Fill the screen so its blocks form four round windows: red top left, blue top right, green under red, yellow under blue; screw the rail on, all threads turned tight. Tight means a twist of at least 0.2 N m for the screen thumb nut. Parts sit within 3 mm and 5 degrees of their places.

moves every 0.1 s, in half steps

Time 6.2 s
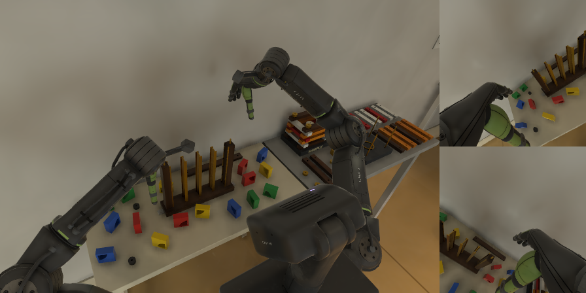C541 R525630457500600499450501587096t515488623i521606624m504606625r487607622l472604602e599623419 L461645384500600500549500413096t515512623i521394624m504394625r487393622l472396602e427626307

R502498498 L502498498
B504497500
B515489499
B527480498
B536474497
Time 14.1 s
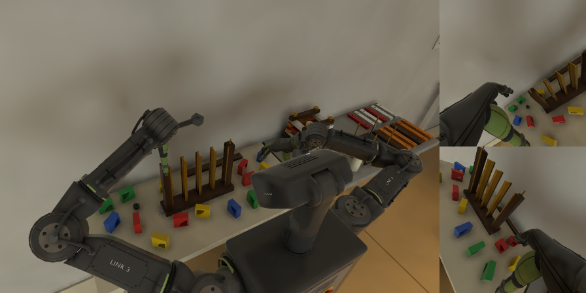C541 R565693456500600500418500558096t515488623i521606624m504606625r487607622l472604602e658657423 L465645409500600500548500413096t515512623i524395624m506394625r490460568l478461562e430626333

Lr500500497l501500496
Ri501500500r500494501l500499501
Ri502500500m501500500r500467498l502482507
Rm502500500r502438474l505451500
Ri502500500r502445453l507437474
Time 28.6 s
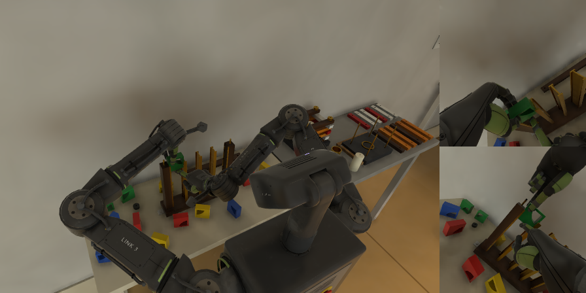C541 R488700423485597520441475577000t528584587i527642599m506540564r490538559l479538554e565628438 L469672437504600502546500411018t515469624i523436625m506436625r490458556l478458551e433636353

L504500498t501481493i499509497m499509496r500499500
Ri499505493 Lt500494498i500503499m500503499
Ri499505494 Lt500501500i500499500m500499500r500501500
Ri499503497 Lt500503500i500497500m500497500r500501500
Ri499500501 Lt500505500i500495500m500495500
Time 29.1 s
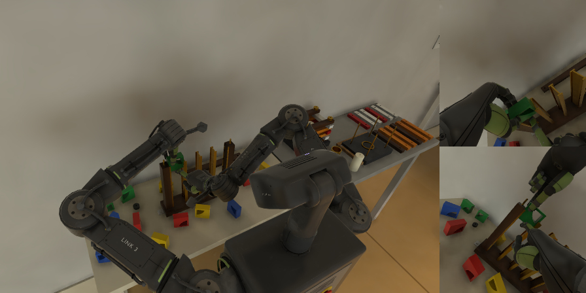C541 R488700423485597520441475577000t528584587i526643597m506540564r490538559l479538554e565629438 L469672437504600502546500411023t515471624i524434625m506434625r490458556l478458551e433636353

Ri500498503 Lt500509500i500492500m500492500r500501504l500501504
Ri500497504 Ll500501503
Ri501498502 Lt500504500i500497500m500497500r500501507l501502506
Ri502501500 Lt500501501l500501503
Ri502504496 Lr500500504l500500503
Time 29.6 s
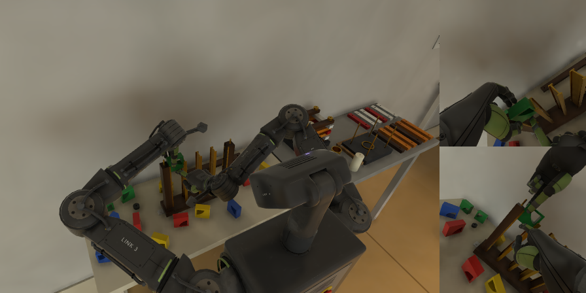C541 R488700423485597521441474577000t528584587i527640601m506540564r490538559l479538554e565628438 L469672437504600502546500411038t514479624i524426625m506427625r491460563l478460556e433636353

R504500498i502507492 L504494500l500500502
R504506498496500496500i500503496 L502480500r500500502l501501503
R504514496489500491500i498503495 L496468496l501501502
R506526495481500486500i497503495e503510508 L478470484e494488476
R506536495474500482500i497502496e503518510 L457480470500498502500
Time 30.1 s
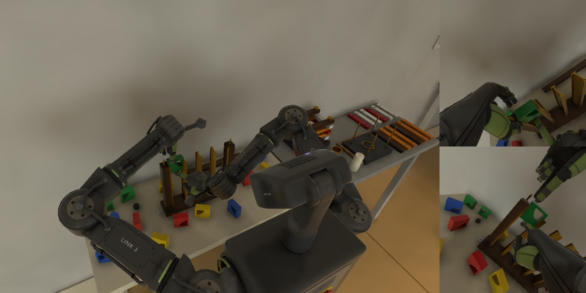C541 R488704422491599512440485579000t528584587i526646594m506540564r490538559l479538554e565630439 L467667436504600502546500411038t515479625i524427625m506427625r491460566l479461559e433634351

R504540496472500478500i498499501e501526512 L434500462500496502500
R502540498472500478500i499495506e497532510 L420520459
R500540500472500478500i502497505e497532510 L417536467500498500500
R500540500470500479500i504497505e493538509 L420548479
R500540502470500479500i505496505e491540507 L425558495498498502500
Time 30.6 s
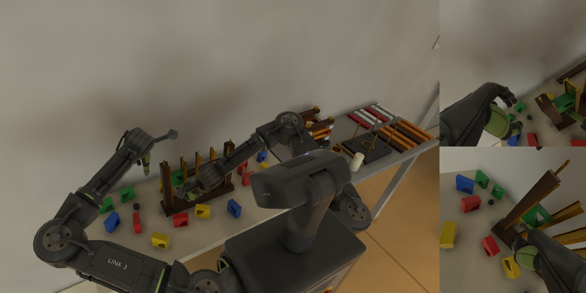C541 R489715420512598485441520578000t528584587i527643598m506540564r490538559l479538554e564639442 L445674428503600502548500412038t515479625i524427625m506427625r491460566l479461559e426641335

R501540506472500478500i504498502e488540505 L428564506
R499538506474500480500i501502497 L431564514
R498532504478500484500i498503496 L429564516500498502500
R506520495487500489500i494504495 L427562513
R513508487493500495500i492504494 L426558509500498502500
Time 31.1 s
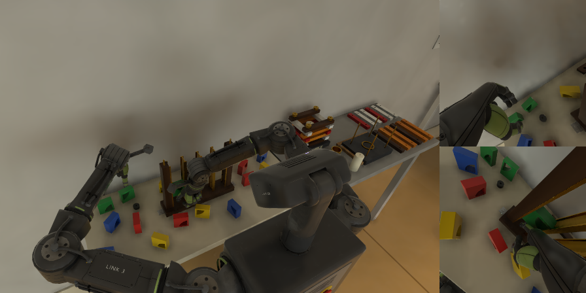C541 R490725420528589464446546571000t528584587i528642598m506540564r490538559l479538554e561648442 L424693431502600501550499413038t515479625i524427625m506427625r491460566l479461559e424650333

R518502478i493504494 L424556503500498504500
R520496474i498502497 L423556497
R522486472504500504500i503499502 L433562492
R522474472509498507500i505497504 L447566491500500502500
R516466482515492513500i504498503 L469554495e498518504
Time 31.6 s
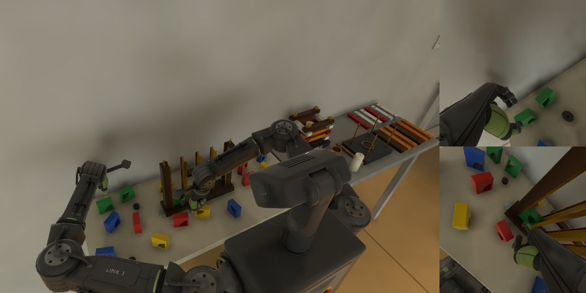C541 R494723413527590466445544571000t528584587i525644595m506540564r490538559l479538554e564646443 L405710431501600500550500413038t515479625i524427625m506427625r491460566l479461559e423658333

R512460495522490518500 L490536497500498502500e501508506
R509460507524490522500e520454496 L502518500
R507462511526490522500e520460496 L504506500
R507460509526488524500e524466500 L502500500
R509460505524488524500e524474502
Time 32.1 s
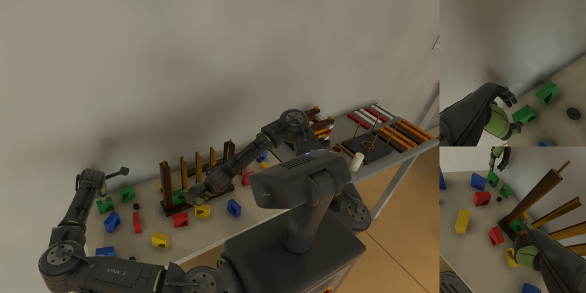C541 R495713416510599490432514572000t528584587i527644596m506540564r490538559l479538554e569635443 L403716431500600500551500414038t515479625i524427625m506427625r491460566l479461559e423660333

R512458503524490524500e526476502
R514458501524490526500e526478502
R514458503522488526500
R512462505520488524500
R503474514516492519500
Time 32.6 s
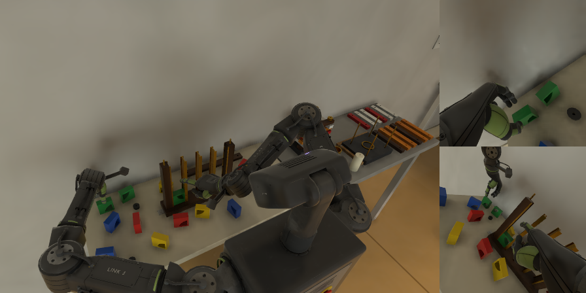C541 R497702418486598512425481563000t528584587i527644596m506540564r490538559l479538554e577630443 L403716431500600500551500414038t515479625i524427625m506427625r491460566l479461559e423659333

R496484520511496511500
R497494514505498506500
R500498504
hold
hold
hold
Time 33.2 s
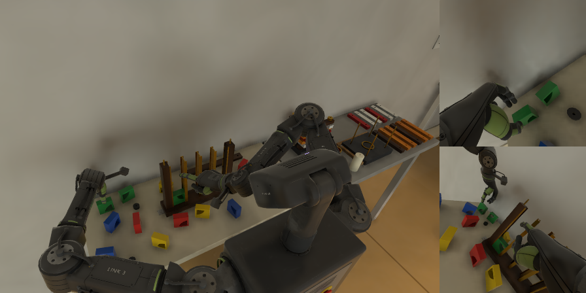C541 R496700421480597516425474561000t528584587i527644596m506540564r490538559l479538554e580630444 L403716431500600500551500414038t515479625i524427625m506427625r491460566l479461559e423660333

L502510502500504500500
L500522504500506500500
L500528502500504500500
L502528500
L502526500
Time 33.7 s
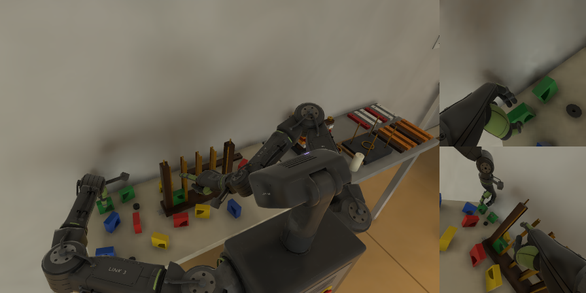C541 R496700421480597516425474561000t528584587i527644596m506540564r490538559l479538554e580630444 L403723432500600500548500412038t515479625i524427625m506427625r491460566l479461559e423662334

L502520500
L502512500
hold
hold
hold
Lt500488500i500511500m500511500
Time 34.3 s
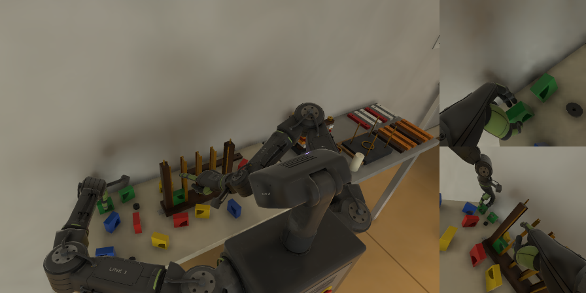C541 R496700421480597516425474561000t528584587i527644596m506540564r490538559l479538554e580630444 L402726432500600500548500412037t515479625i524427625m506427625r491460566l479461559e424664335

hold
Lt500489500i500511500m500511500
Lt501496499i499500500m500501500
Lt502486495i499504498m500504497r499500498l500499498
Lt503476491i498509497m500509495r500500497l500500497
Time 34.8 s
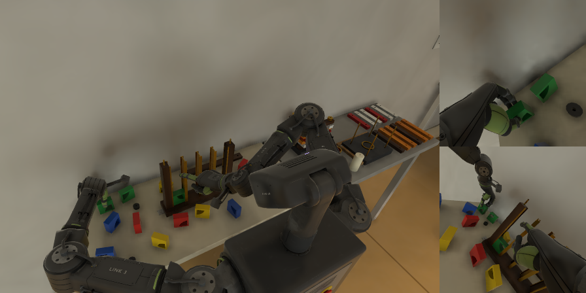C541 R496700421480597516425474561000t528584587i527644596m506540564r490538559l479538554e580630444 L402726432500600500548500412020t515469624i523434625m506435625r490460565l479461558e424664335

L504488498t503474490i499512496m500512494l501500497
L504474500t502474490i498515495m499514494r500500497l501499498
L504456500r500500497l501499498
L506442499l500500498
L516430501t503474490r500500497l500500498
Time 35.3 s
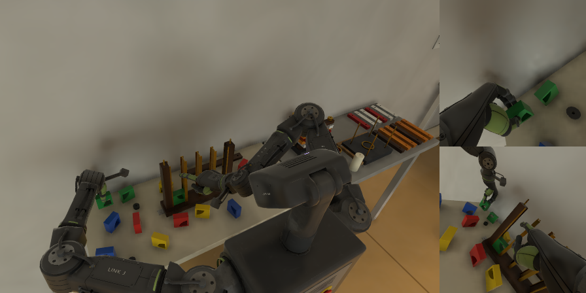C541 R496700421480597516425474561000t528584587i527644596m506540564r490538559l479538554e580630444 L403716432500600500548500412018t515469624i523435625m506436625r490460560l479460555e423661334

Re500500500 L533420505500500498500e500466500
L551418507i499514496r500499497l500499498e502462500
L567424512502500498500
L577432513502500498500
L582438517502500496500r499499499l500499498
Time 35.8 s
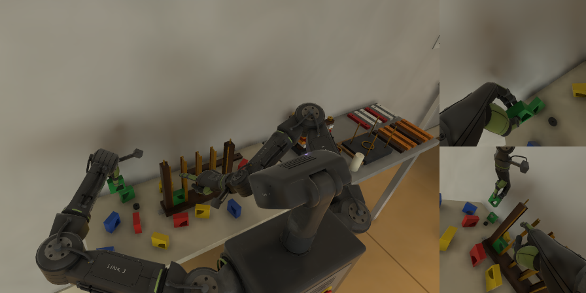C541 R496700421480597516425474561000t528584587i527644596m506540564r490538559l479538554e580630444 L420696434502600502548500412018t515469624i524436625m506436625r491459557l479459552e424652335

L582440519
L578438523502500498500
L577434525502500498500r500499499e515462537
L574432523502500496500
L572428522502502496500
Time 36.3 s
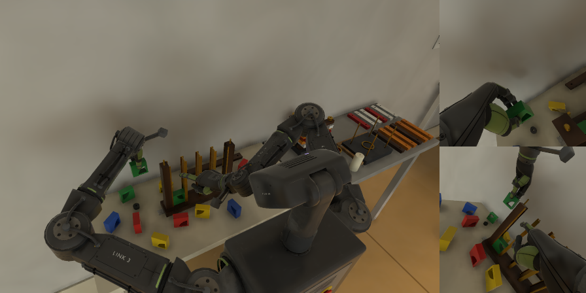C541 R496700421480597516425474561000t528584587i527644596m506540564r490538559l479538554e580630444 L441679440505600503548500413018t515469624i524436625m506436625r490458556l478458551e427644343

L570428522
L570426518502500498500
L569426510502500496500
L572428500502500496500
L575434489502500496500e524458516
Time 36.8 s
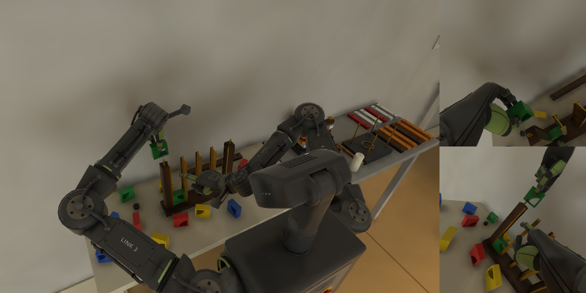C541 R496700421480597516425474561000t528584587i527644596m506540564r490538559l479538554e579630444 L460660443508600505548500412018t515469624i524436625m506436625r490458556l478458551e434634352

L573450483502500496500
L560476478502500496500
L543502482
L523520488
L510522495
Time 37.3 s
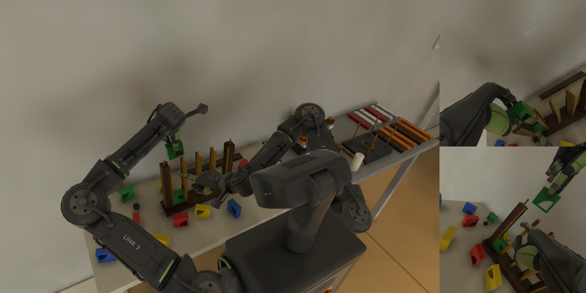C541 R496700421480597516425474561000t528584587i527644596m506540564r490538559l479538554e580630444 L472658439510599506548500412018t515469624i524436625m506436625r490458556l478458551e436630353

L504512498
L504504498
hold
hold
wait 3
L500498498
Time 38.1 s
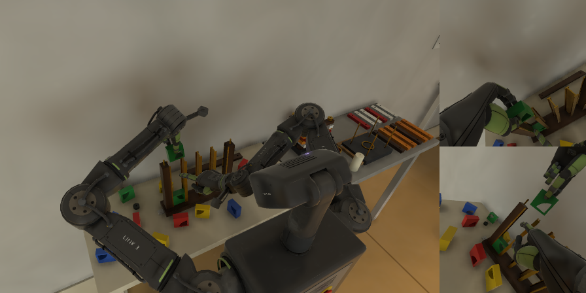C541 R496700421480597516425474561000t528584587i527644596m506540564r490538559l479538554e580630444 L472659439511599506548500412018t515469624i524436625m506436625r490458556l478458551e435631353

hold
hold
hold
R489498511 L500508498504502498500
R478498522e496500498 L498520496506504495500
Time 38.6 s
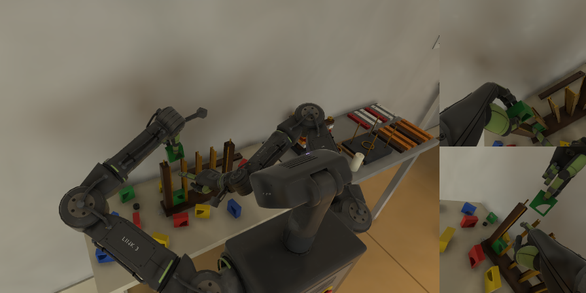C541 R494700423480597516425474561000t528584587i527644596m506540564r490538559l479538554e579631444 L471661439512599507547501412018t515469624i524436625m506436625r490458556l478458551e435632352

R476498526 L498520496504502498500
R480496524 L500510498
R489498515 L500506498
R498498504 L498504496
L502504498497500506500
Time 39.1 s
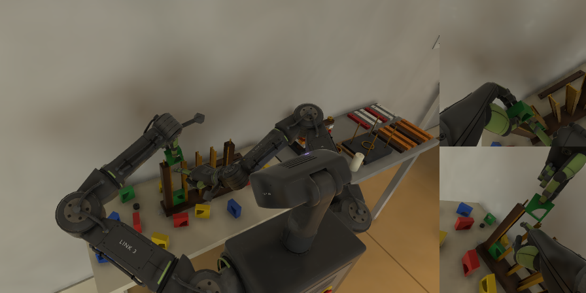C541 R490700427480597516425475561000t528584587i527644596m506540564r490538559l479538554e579631444 L470664438512599508547501412018t515469624i524436625m506436625r490458556l478458551e433635350

L508506501495500512500
L510506503493500515500
L510506503493500513500
L508504501495500509500
hold
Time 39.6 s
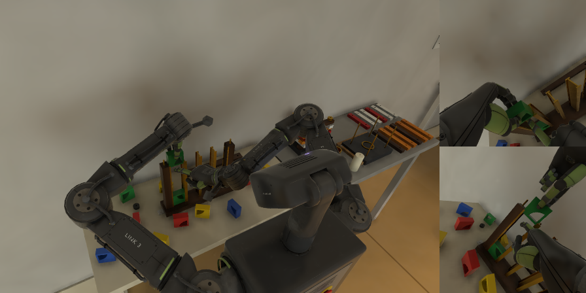C541 R490700427480597516425474561000t528584587i527644596m506540564r490538559l479538554e579631444 L472666439502600503546502411018t515469624i524436625m506436625r490458556l478458551e436633355

L502498500
hold
hold
L504510498
L504522498e496506498
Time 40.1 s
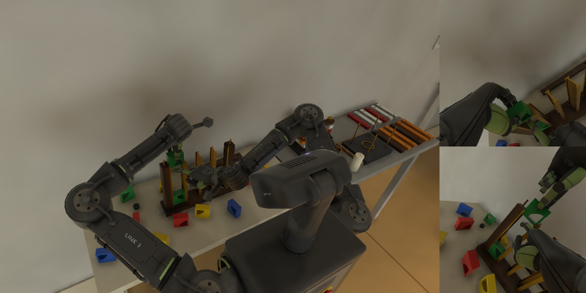C541 R490700427480597516425474561000t528584587i527644596m506540564r490538559l479538554e579631444 L472668439502600503546501411018t515469624i524436625m506436625r490458556l478458551e436633355

L502526498e496506498
L502520500
L502512498
Lt502474490i498514495m500513495r500499500
hold
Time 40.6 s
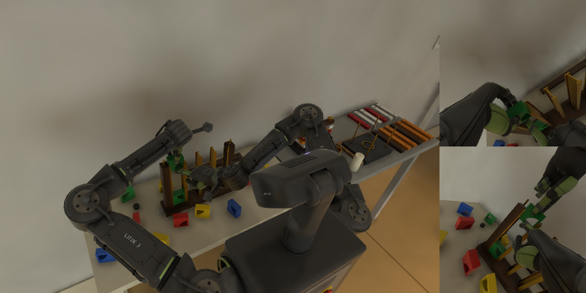C541 R490700427480597516425475561000t528584587i527641599m506540564r490538559l479538554e579631444 L472672439502600503547502411018t514469624i524436625m506436625r490457556l478458551e435634355

Ri499503497
Ri498503496 Lt502480493i498511496m499510496
Ri497504495 Lt501493498i499504499m500503499
Ri497506493 Lt500501500i500499500m500499500
Ri498505494 Lt500503500i500497500m500497500
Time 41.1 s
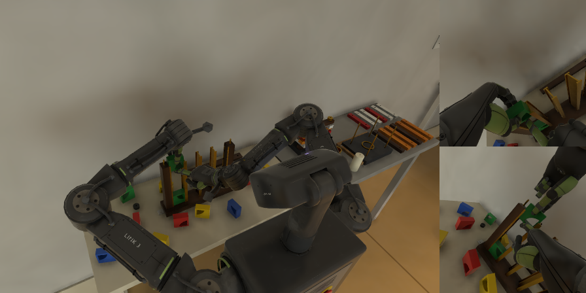C541 R490700427480597516424475560000t528584587i526643597m506540564r490538559l479538554e579631444 L472672439502600503547502412021t514470624i524434625m507434625r490457556l478458551e435634355

Ri499506493 Lt500505500i500495500m500495500
Ri500505493 Lt500510500i500491500m500491500r500502504l500501503
Ri501503496 Lt500508500i500493500m500493500r500501504
Ri503502496 Li500497500m500497500r500501503l501502506
Ri504503495 Lt501501500i500501500r500503504l500501503
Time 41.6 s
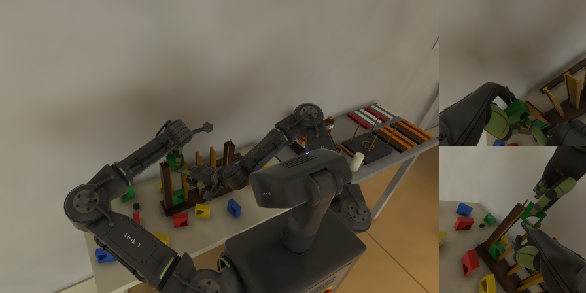C541 R490700427480597516425474561000t528584587i527647593m506540564r490538559l479538554e579631444 L472672439502600503546501411039t514480624i524426625m506426625r490458560l479460555e435634355

Ri504503495 Lm500501500r500503504
R502502498 Ll500500502
R502518498i500503495 L502486500r500500502
R502536498i498503495 L502478500
R502554500i497502497e485536507 L502484498r500499501l500500502
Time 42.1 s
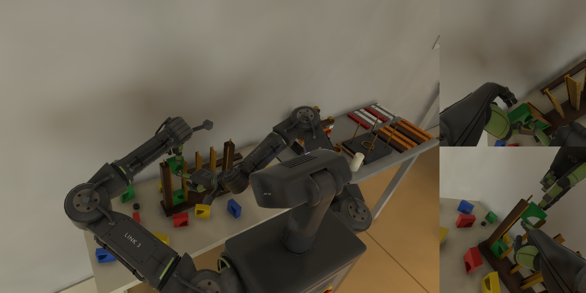C541 R490706427480597516425474561000t528584587i528648591m506540564r490538559l479538554e578634445 L472670439502600503546502411038t515480624i524427625m506427625r490461564l478460558e436633355

R502566500i496503495e481544508 L502494498r500499501
R504572498i498501498e481552508 Lr500499501
R504572498i500501498e483554508 Ll501500501
R502562500i502501498e486548505 Lr500500501
R502550498i502502497e486540501 L504496498500502500500
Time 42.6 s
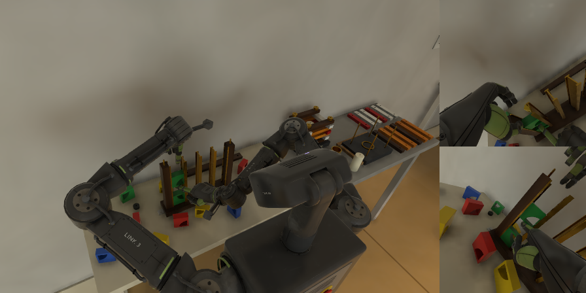C541 R491725427480597516425474561000t528584587i527646594m506540564r490538559l479538554e573647447 L472670439502600503546502411038t515480624i524427625m506427625r490460566l479461560e436633355

R505536493i502503495 L505484493500504500500
R509522491 L511472487500508500500
R517510484 L525474470500518502500
R522500478i500503495 L540486450500528502500
R524492474 L540498434498532500500
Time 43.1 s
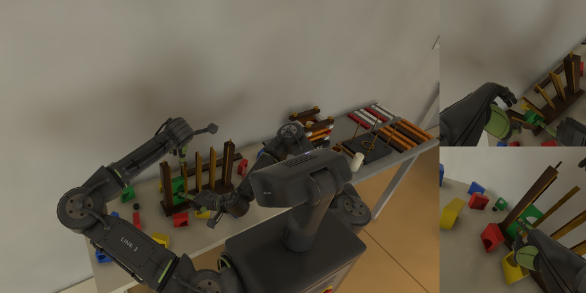C541 R494729423480597516425474561000t528584587i528647592m506540564r490538559l479538554e572653447 L478665431501600502531502405038t515479624i524427625m506427625r490460566l479461560e434632351

R524488474i499503495e500490500 L536510429496534500500
R534482475500496498500i500502497 L534526437496532500500
R548474480498494496500i500500499 L536542451496530500500
R561468511495486494500i500500501 L540562476496524500500e492524497
R570466546493478495500 L546578500498518500500
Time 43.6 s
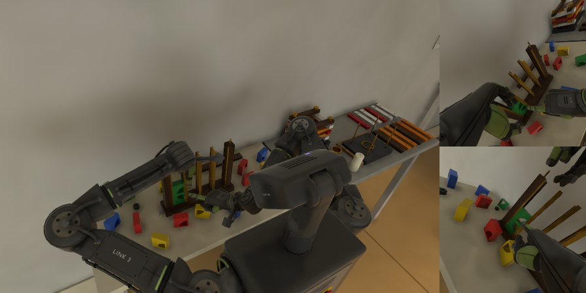C541 R506723421482597513419478555000t528584587i527647593m506540564r490538559l479538554e581647449 L487677418501600499505499400038t515479624i524427625m506427625r490460566l479461560e429637344

R572464564490472495500i500500499 L550588516498514500500
R571462570489470493500i500497503e664458487 L546588522500512500500
R567456570491472495500i500497504e650474472 L540588524502508500500
R566452564496476498500e633482462 L536588525502506500500
R569446556500484502500e620494455 L530588521502506500500
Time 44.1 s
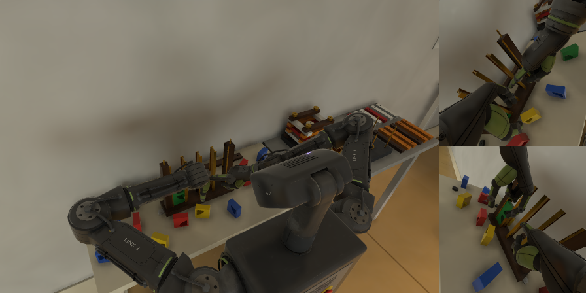C541 R526712439483599502408484535000t528584587i527644596m506540564r490538559l479538554e623638444 L499703425500600499495499400038t515479624i524427625m506427625r490460566l479461560e432649356

R570444546505494506500e616516451 L524586518502506502500
R565448528509508509500e602540453 L515566511502504502500
R554454515511516509500e580546457 L506542503502502500500
R530468515509516505500e544536476 L500520498
R507484515506510503500 L498508498
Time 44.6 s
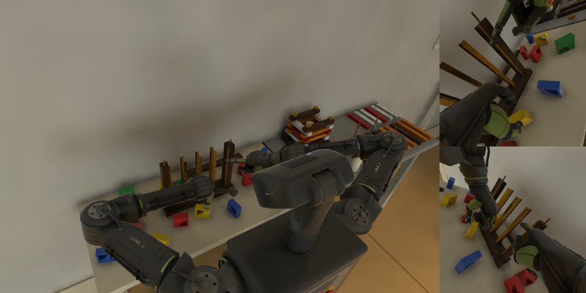C541 R539700447477597510413475541000t528584587i527644597m506540564r490538559l479538554e647646433 L502716427500600500492500400038t515479624i524427625m506427625r490460566l479461560e434658361

R497492510 L498502500
hold
hold
L500496496
R500498498
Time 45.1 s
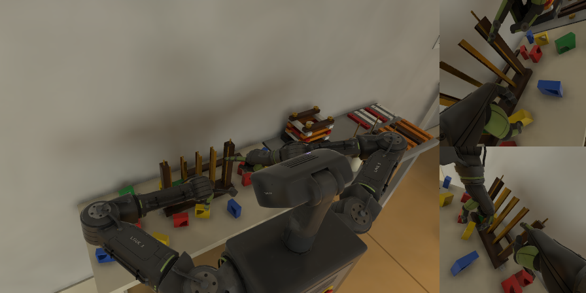C541 R539700448477597511413474542000t528584587i527644597m506540564r490538559l479538554e647647433 L502716427500600500492500400038t515479624i524427625m506427625r490460566l479461560e434658362

hold
L498498498
L496498496
hold
hold
hold
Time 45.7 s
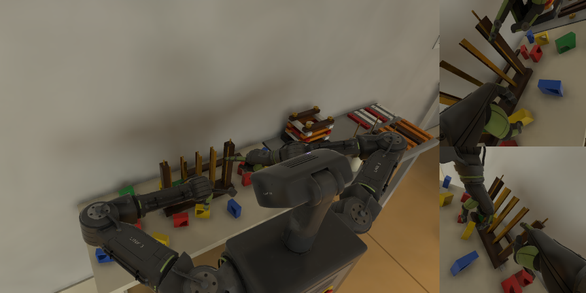C541 R539700449477597511413474542000t528584587i527644597m506540564r490538559l479538554e647647433 L501716427500600500492500400038t515479624i524427625m506427625r490460566l479461560e434658361

L498512498500502500500
L498526500
L498532500
L500530498500500502500
L500528496
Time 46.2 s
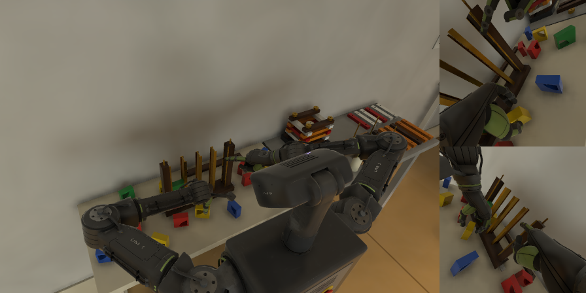C541 R539700449477597511413474542000t528584587i527644597m506540564r490538559l479538554e647647433 L501723427499600500492500400038t515479624i524427625m506427625r490460566l479461560e434662361

L500522498
L500512498
hold
hold
hold
Lt500489500i500511500m500511500
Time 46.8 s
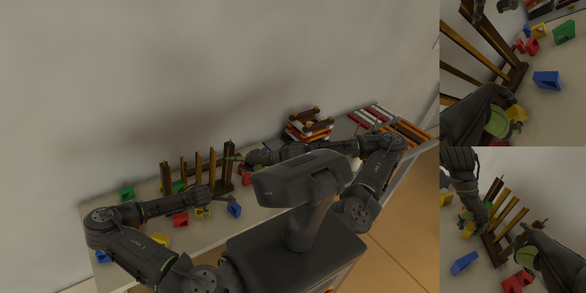C541 R539700449477597511413474542000t528584587i527644597m506540564r490538559l479538554e647647433 L501726427499600500492500400038t515479624i524427625m506427625r490460566l479461560e435665362

hold
Lt500489500i500511500m500512500
Lt500497499i499501499m500501499
Lt501487496i499505498m499504497r500499498l500500498
Lt502476491i498509496m499509495r500500497
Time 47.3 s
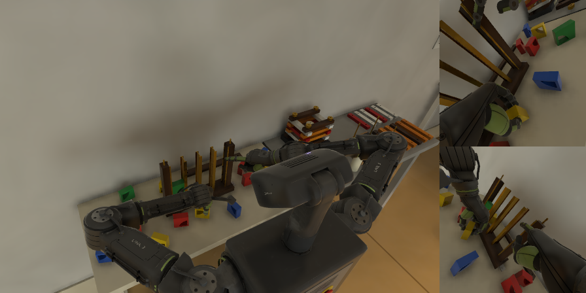C541 R539700449477597511413474542000t528584587i527644597m506540564r490538559l479538554e647647433 L501726427499600500492500400021t515471624i524436625m506435625r490460566l479461559e435665362

Lt503474490i498513496m499512495l500500497
Lt503474491i498514496m500513495r500500497
L500490498t503475491r500500497l501500498
L498474498r500500497l501499498e498478500
L500456498i498514495r500500497l501499498
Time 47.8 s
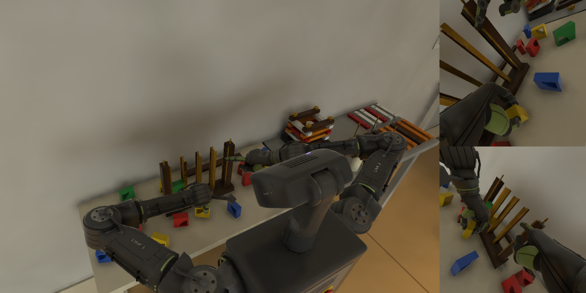C541 R539700449477597511413474542000t528584587i527644597m506540564r490538559l479538554e647647432 L501724427499600500492500400018t515469624i524436625m507436625r491460561l479460556e434663362

L502440498500498500500l500500498
L506424501500494500500r500500497l500500498
L512410503500490502500
L521400508500486504500r499499498l500499498e522436526
L529398513500482504500e537428537
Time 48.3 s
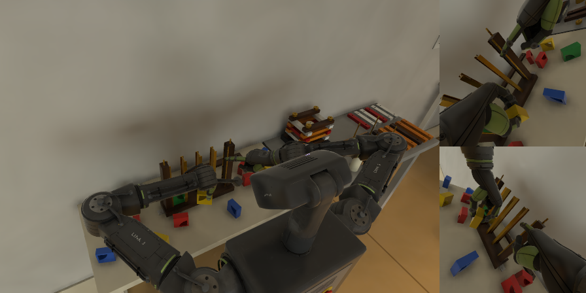C541 R539700448477597511413474542000t528584587i527644597m506540564r490538559l479538554e647647432 L504703428498600500499500400018t515469624i524436625m507436625r490460558l479460553e437650365

L534402523500480504500e548432542
L537408529500478504500r500499499l500499499e556438543
L531408537500476504500e562438541
L526410546498474504500
L521412554498476504500r500498499
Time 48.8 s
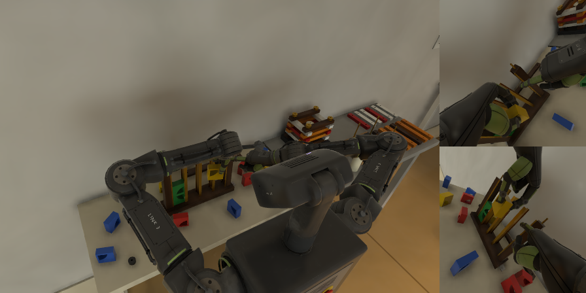C541 R539700449477597511413474542000t528584587i527644597m506540564r490538559l479538554e647647433 L512677438494600499521500402018t515469624i524436625m507436625r490459556l478458551e453632376

L516416561501478506500
L510422565501478506500
L508426570498478504500
L506442568498480504500
L503468560500482504500
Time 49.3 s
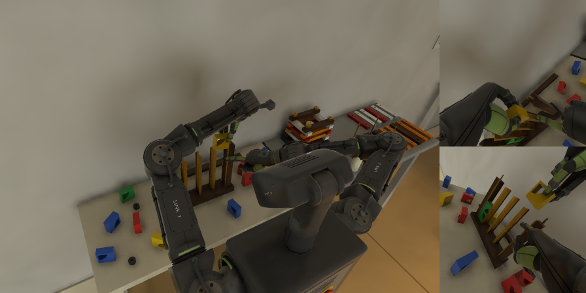C541 R539700449477597511413474542000t528584587i527644597m506540564r490538559l479538554e647647433 L516657456490599494541499409018t515469624i524436625m507436625r490457556l478458551e475623384

L500496544502486502500
L496516522502490502500
L497522506
L498514500
hold
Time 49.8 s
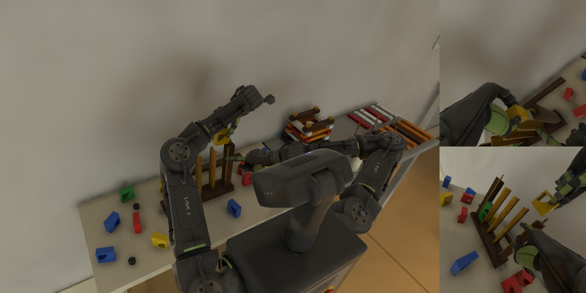C541 R539700449477597511413474542000t528584587i527644597m506540564r490538559l479538554e647647433 L516660463489599494548500412018t515469624i524436625m507436625r490457556l478458551e481625388

hold
L500498498500498500500
hold
L498498496
hold
